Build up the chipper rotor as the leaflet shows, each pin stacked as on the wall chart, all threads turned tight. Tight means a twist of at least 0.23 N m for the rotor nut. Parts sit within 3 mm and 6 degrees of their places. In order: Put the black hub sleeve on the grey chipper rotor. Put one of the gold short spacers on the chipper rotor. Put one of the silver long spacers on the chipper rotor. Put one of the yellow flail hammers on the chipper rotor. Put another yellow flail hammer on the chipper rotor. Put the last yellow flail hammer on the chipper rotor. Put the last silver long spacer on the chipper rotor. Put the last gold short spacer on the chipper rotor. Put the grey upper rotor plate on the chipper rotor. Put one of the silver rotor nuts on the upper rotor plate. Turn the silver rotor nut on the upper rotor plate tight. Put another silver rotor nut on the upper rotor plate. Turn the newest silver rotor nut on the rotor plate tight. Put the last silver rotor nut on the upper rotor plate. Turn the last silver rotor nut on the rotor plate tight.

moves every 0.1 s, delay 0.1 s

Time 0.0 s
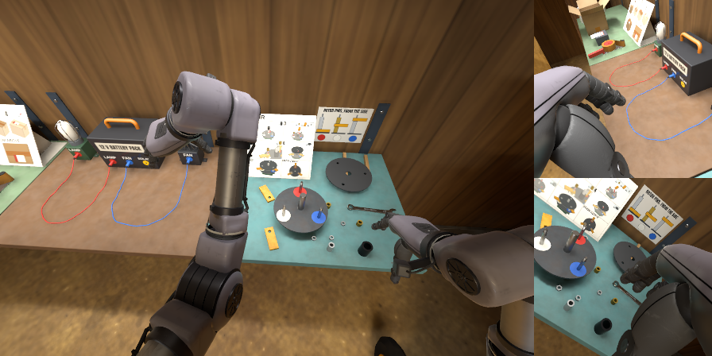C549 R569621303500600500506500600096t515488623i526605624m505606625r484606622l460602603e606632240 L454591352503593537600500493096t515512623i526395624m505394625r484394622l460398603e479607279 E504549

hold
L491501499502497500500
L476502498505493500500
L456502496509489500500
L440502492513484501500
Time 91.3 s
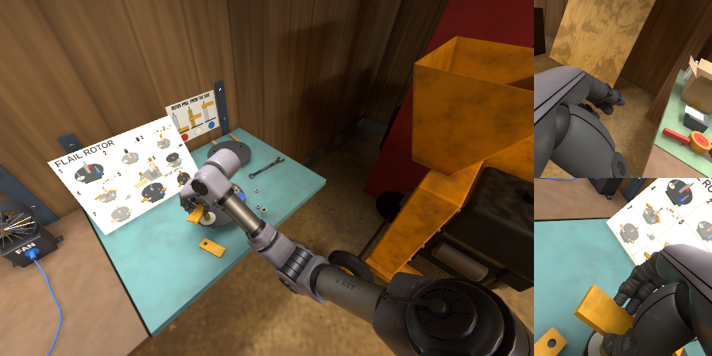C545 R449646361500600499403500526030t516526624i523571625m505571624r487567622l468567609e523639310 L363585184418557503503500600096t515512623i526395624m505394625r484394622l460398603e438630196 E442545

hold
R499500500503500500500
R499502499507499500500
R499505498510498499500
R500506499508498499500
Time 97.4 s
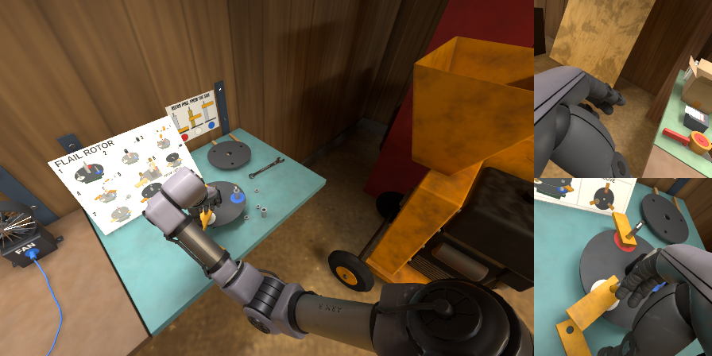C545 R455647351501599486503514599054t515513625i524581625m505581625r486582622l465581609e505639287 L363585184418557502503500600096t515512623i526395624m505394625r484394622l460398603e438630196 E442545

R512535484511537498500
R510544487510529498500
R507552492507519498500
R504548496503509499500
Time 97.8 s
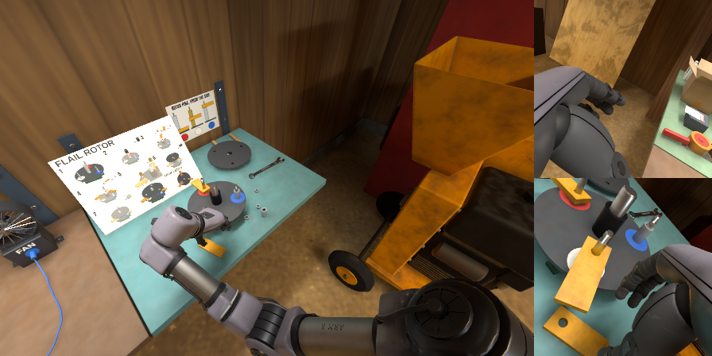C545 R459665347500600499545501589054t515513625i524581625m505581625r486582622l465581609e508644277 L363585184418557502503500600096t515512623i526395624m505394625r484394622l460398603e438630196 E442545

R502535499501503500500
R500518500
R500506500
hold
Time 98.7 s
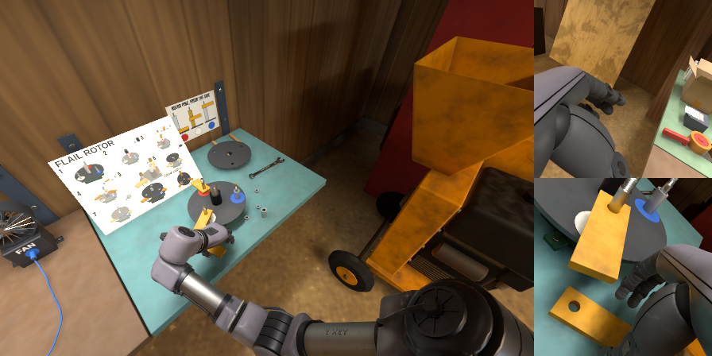C545 R459678346500600500547500588053t515513625i524581625m505581625r486581622l465581609e511646275 L363585184418557502503500600096t515512623i526395624m505394625r484394622l460398603e438630196 E442545

R500516500t500505500
R500509501t500501500i500499500m500500501r500496500l501496500
Rt500508499i500496500m500498500
Rt501517497i499492499m500496499l500499500
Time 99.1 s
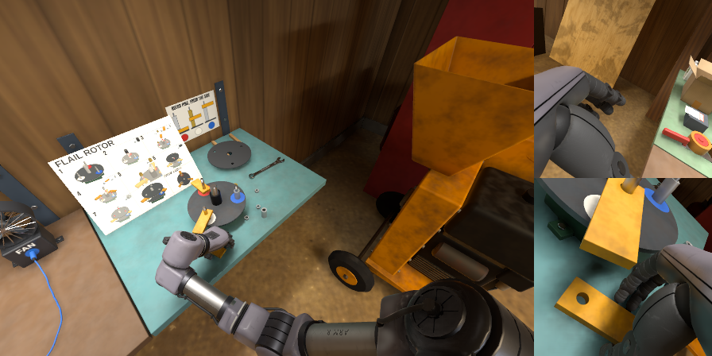C545 R459682347500600500547500588045t515517625i523576626m505577625r487576622l466575609e511647275 L363585184418557503503500600096t515512623i526395624m505394625r484394622l460398603e438630196 E442545

Rt502525494i499487498m500493498r500495500l501496500
Rt503527492i499485497m500491498r501493500l501494500
Rt503524492i499485496m500492498r500495499
Rt503526491i499483495m500491498r500495499l501497500
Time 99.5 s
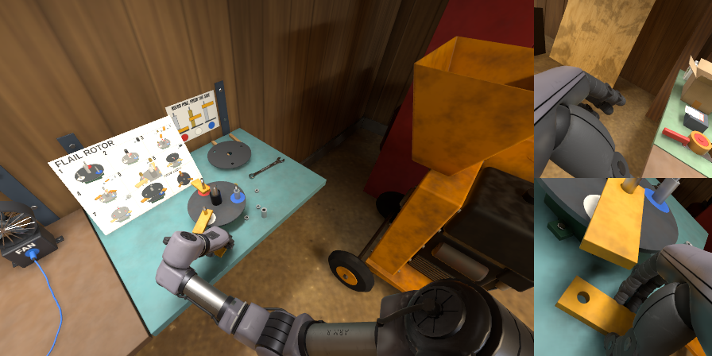C545 R459682347500600501547500588031t515527623i523572625m505573625r487573622l467570609e512647275 L363585184418557503503500600096t515512623i526395624m505394625r484394622l460398603e438630196 E442545

R500501499i499482495m500491498l501497500
Ri499483496
hold
R501499499
R502488499499499500500
R505474499500497500500
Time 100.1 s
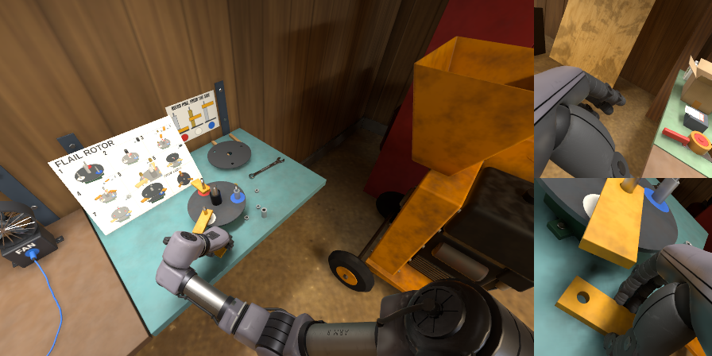C545 R460680346500600500547500588031t515527624i523572625m505572625r487573622l468567609e512647275 L363585184418557502503500600096t515512623i526395624m505394625r484394622l460398603e438630196 E442545

R517463500501492500500
R530459500500486500500
R539459504500483500500
R538461512500483500500
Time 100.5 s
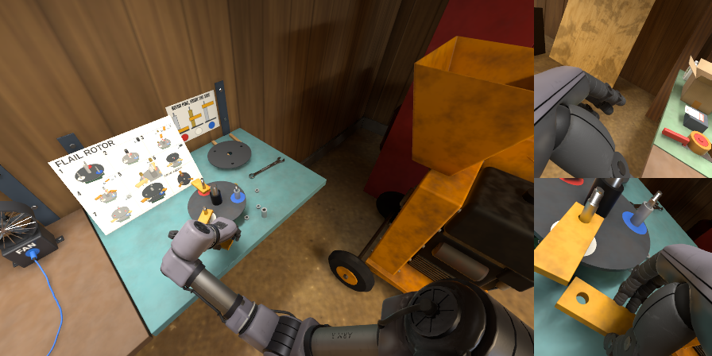C545 R470664347500600500531500595031t515526624i523571625m505572625r487573622l468567609e518651274 L363585184418557503503500600096t515512623i526395624m505394625r484394622l460398603e438630196 E442545

R528464528500486500500
R516470543500491500500
R506475554500496500500
R501479556500498500500
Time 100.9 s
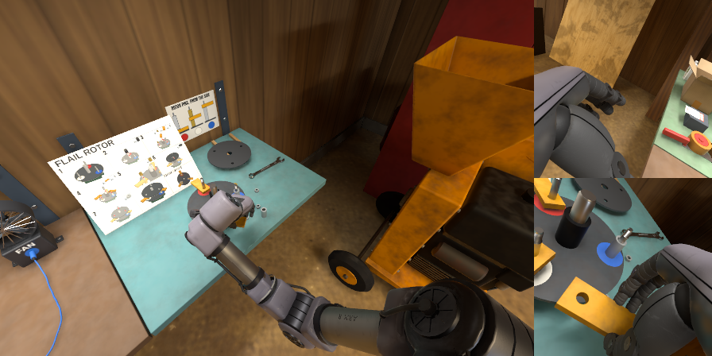C545 R479652363500600500516500599031t515526624i523571625m505572625r487573622l468567609e525649293 L363585184418557503503500600096t515512623i526395624m505394625r484394622l460398603e438630196 E442545

R499481556
R498482556501499500500
R499482556
R500483555501497501500
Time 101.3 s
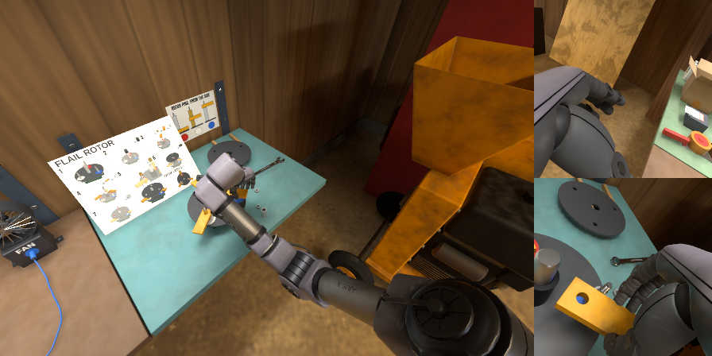C545 R478644386500600500514500599031t515526624i523571625m505572625r487573622l468567609e524638313 L363585184418557503503500600096t515512623i526395624m505394625r484394622l460398603e438630196 E442545

R507490544501487501500
R515500529501477501500
R518509507501474501500
R516513490501477501500
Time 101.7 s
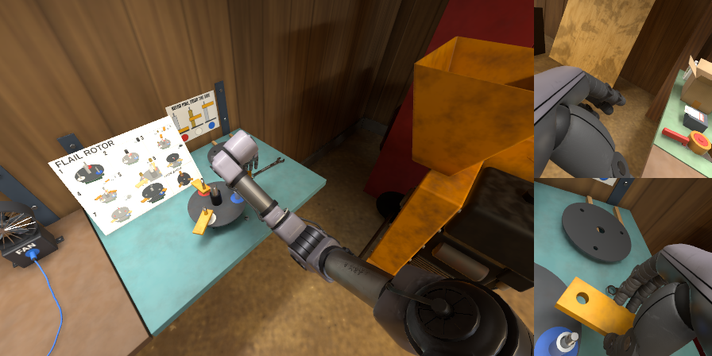C545 R483643399500600500487500599031t515526624i523571625m505572625r487573622l468567609e536634323 L363585184418557503503500600096t515512623i526395624m505394625r484394622l460398603e438630196 E442545

R508510488501486501500
R502504495500495501500
hold
hold
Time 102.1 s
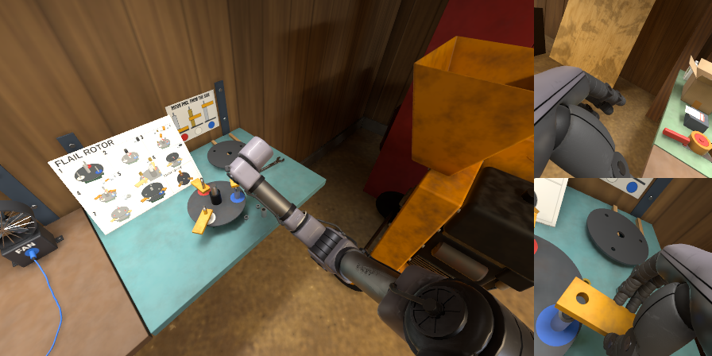C545 R486646396499600500474499597031t515526624i523571625m505572625r487573622l468567609e544637323 L363585184418557503503500600096t515512623i526395624m505394625r484394622l460398603e438630196 E442545

hold
R501502499499500501500
R500504499499500503500
R500505500
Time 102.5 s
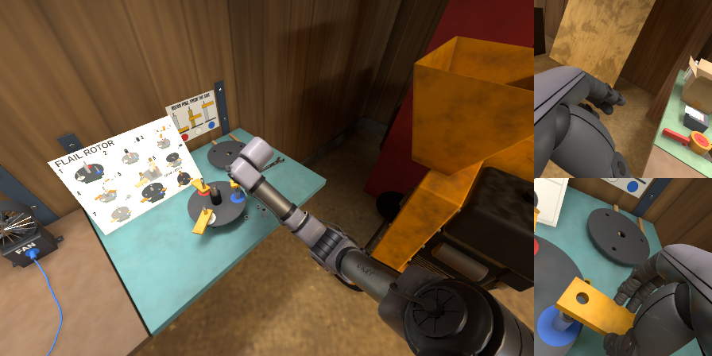C545 R486647396497600499474500597031t515526624i523571625m505572625r487573622l468567609e546637323 L363585184418557502503500600096t515512623i526395624m505394625r484394622l460398603e438630196 E442545

R500505500
R500505500
R500504500
R500505500
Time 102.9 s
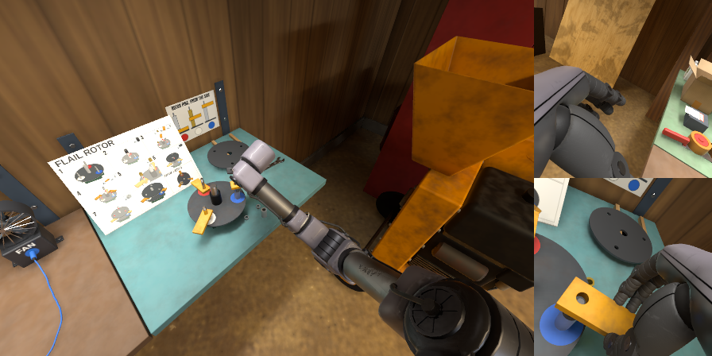C545 R486649396496600499475500597031t515526624i523571625m505572625r487573622l468567609e547638322 L363585184418557502503500600096t515512623i526395624m505394625r484394622l460398603e438630196 E442545

R500505500
R500504500
R500503501
R500504501
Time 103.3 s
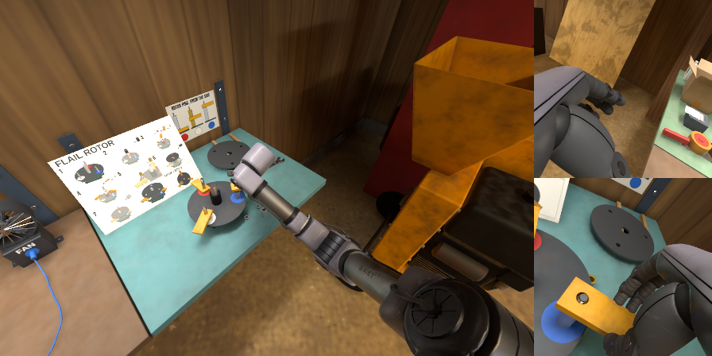C545 R486651396496600499475500597031t515526624i523571625m505572625r487573622l468567609e547639321 L363585184418557502503500600096t515512623i526395624m505394625r484394622l460398603e438630196 E442545

R500504500
R500504500
R500504500
R500505500
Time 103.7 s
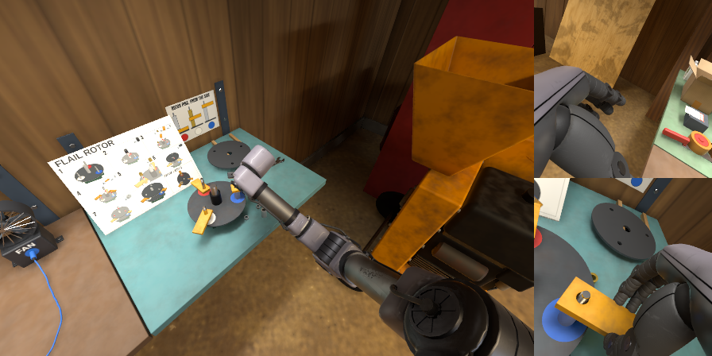C545 R486653396496600499475500597031t515526624i523571625m505572625r487573622l468567609e548639321 L363585184418557502503500600096t515512623i526395624m505394625r484394622l460398603e438630196 E442545

R500505500
R500504501
hold
hold
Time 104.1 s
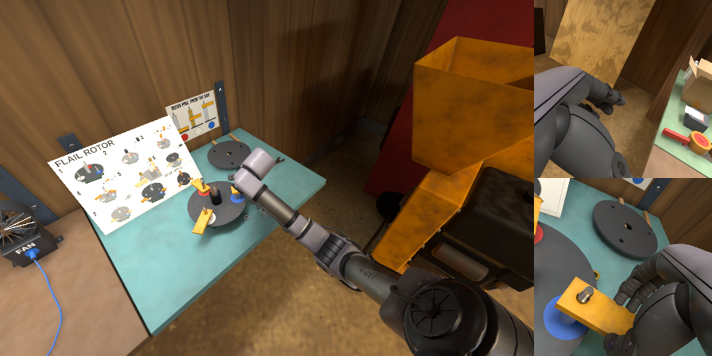C545 R486655396496600499475500597031t515526624i523571625m505572625r487573622l468567609e548640320 L363585184418557502503500600096t515512623i526395624m505394625r484394622l460398603e438630196 E442545

hold
R500499500t501515496i499491498m500495499r500498499
Rt500501500i500499500m500499500r500499500
Rt500499500i500501500m500501500r500501500l500501500
hold
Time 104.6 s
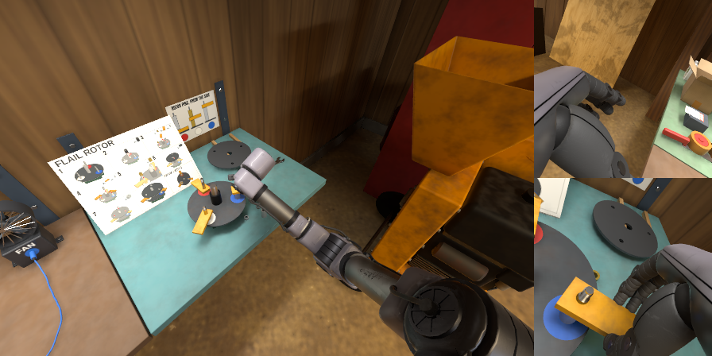C545 R486655396496600499475500597033t515525624i523572625m505573625r487573622l468567609e548640320 L363585184418557502503500600096t515512623i526395624m505394625r484394622l460398603e438630196 E442545

R500500500t500500499i500501500m500501500r500502500l500502500
Ri500501500m500501500r500502500
Rt500496500i500504500m500505500r500505500l499505500
Rt500492501i500505500m500506500l498509500
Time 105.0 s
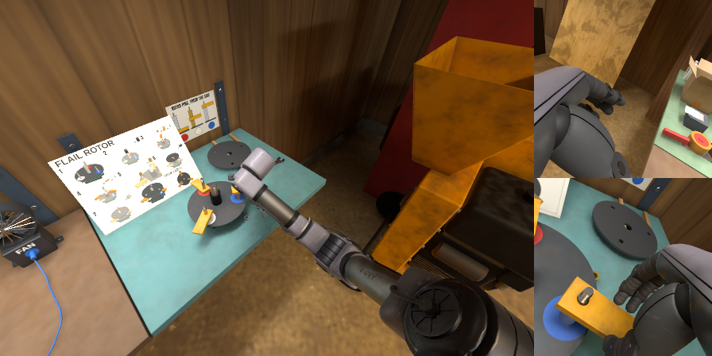C545 R486655396496600499475500597036t515524623i523574625m505575625r487576622l467570609e548640320 L363585184418557502503500600096t515512623i526395624m505394625r484394622l460398603e438630196 E442545

Ri500503500m500504500l498508500
Rm500501500l499505500
R500496500t500498500m500499500r500499500
R500489500
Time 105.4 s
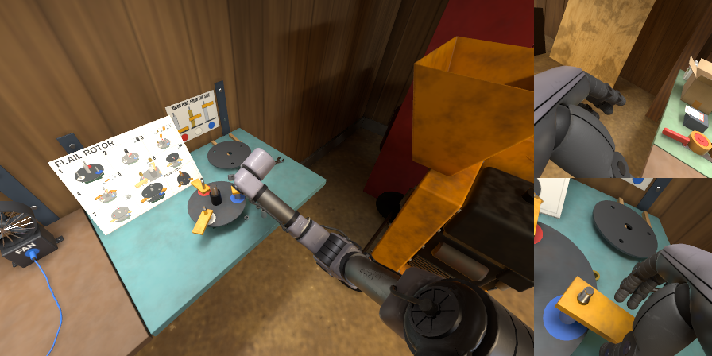C545 R486655396496600499475500597047t515517624i523577625m505579625r486579622l465578610e548640320 L363585184418557502503500600096t515512623i526395624m505394625r484394622l460398603e438630196 E442545

R500483500
R501483500
R501486500
hold
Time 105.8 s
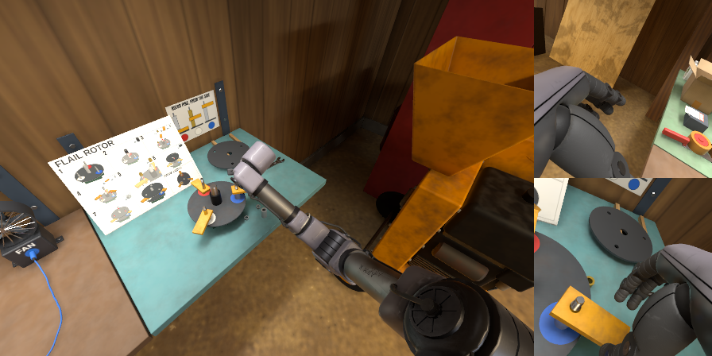C545 R486648396496600499475500597047t515516624i523577625m505578625r486578622l465578610e547638322 L363585184418557503503500600096t515512623i526395624m505394625r484394622l460398603e438630196 E442545

hold
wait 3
Rt500497501i500504501m500501501
Rt500489501i501512501m500508501r501489496l501495500
Rt500480501i502518501m500517501r502469479l505475492
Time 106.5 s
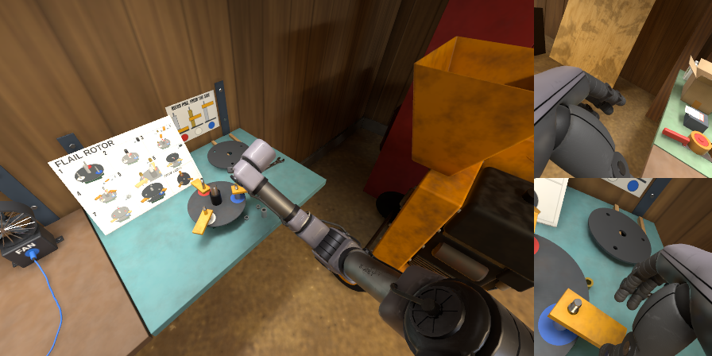C545 R486648396496600499475500597051t515514625i523580626m505579626r487577622l465578610e547638323 L363585184418557502503500600096t515512623i526395624m505394625r484394622l460398603e438630196 E442545

Rt500478499i502522498m500523500r502465460l507463475
Rt501483497m500519499r501479455l506468455
Ri501508498r500493471l502486464
Rt500496499l500498479
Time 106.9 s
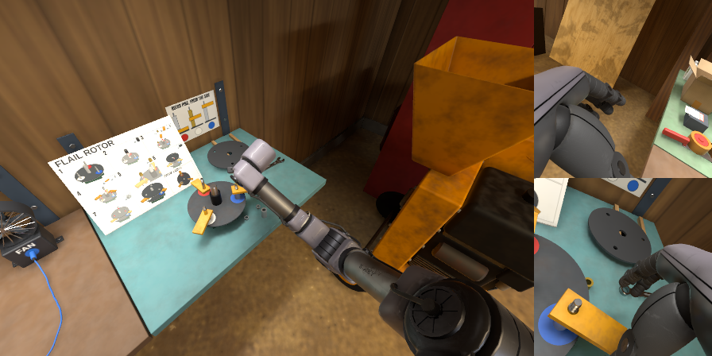C545 R486648396496600499475500597096t515490624i526604625m505604626r489540575l473537573e547638322 L363585184418557502503500600096t515512623i526395624m505394625r484394622l460398603e438630196 E442545

Rr500500494
Rm500501500l500500496
R500499500500501501500t500506502i500499501m500499500
R504491498500504505500t500509501i500496501m500495500
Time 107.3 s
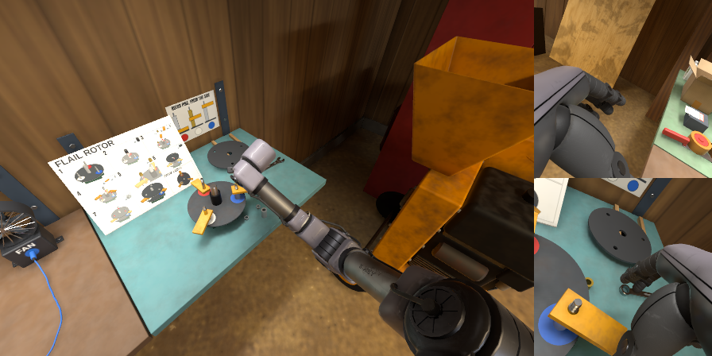C545 R486648396496600499475500597096t515488623i526606624m505606625r489540566l473537560e547638323 L363585184418557502503500600096t515512623i526395624m505394625r484394622l460398603e438630196 E442545

R510483494501507510500t500511501i499493501m500492500
R520490489503513518500t500511500i499491501m500490500
R527506484504519526500t500511500i499490500m500490500
R531516479504522530500t500511500i499490500m500489500
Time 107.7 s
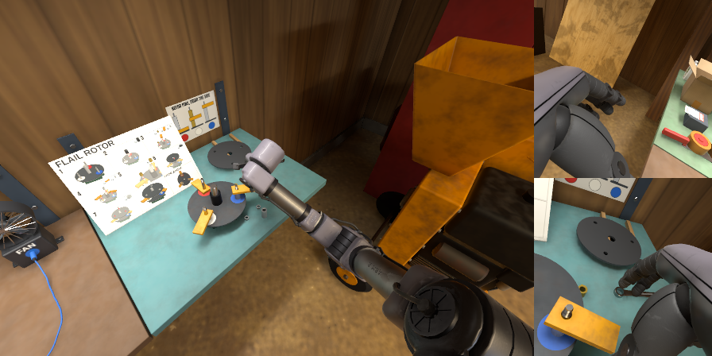C545 R491644393476597505491493599079t515502625i525596626m505596625r489540566l473537559e571637323 L363585184418557503503500600096t515512623i526395624m505394625r484394622l460398603e439630196 E442545

R530519477503522531500t500511500i499490500m500489500
R527524477503522533500t500511500i499490500m500489500
R525531479504521532500t500510500i499490500m500490500
R521540482503519529500t500502500i499490500m500490500
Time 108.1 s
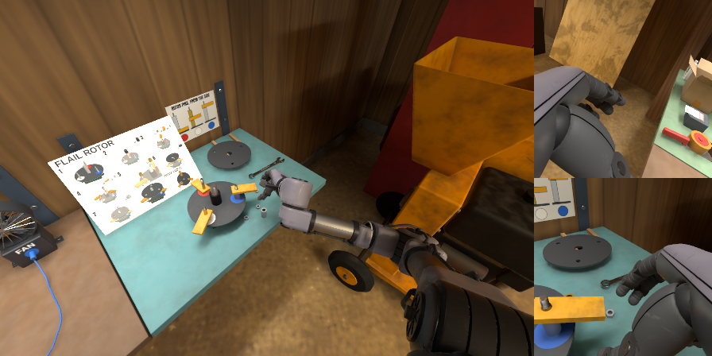C545 R502652384440577524527491596052t515516625i524582626m505582625r489540566l473537559e600632314 L363585184418557503503500600096t515512623i526395624m505394625r484394622l460398603e438630196 E442545

R517547485503517525500t500502500i500495500m500495500
R510543491502512517500t500498500i500499500m500499500
R504533496501507509500t500507499i500496499m500497499r500500499
R501520500500503504500t500500499i500498500m500499500r500499500
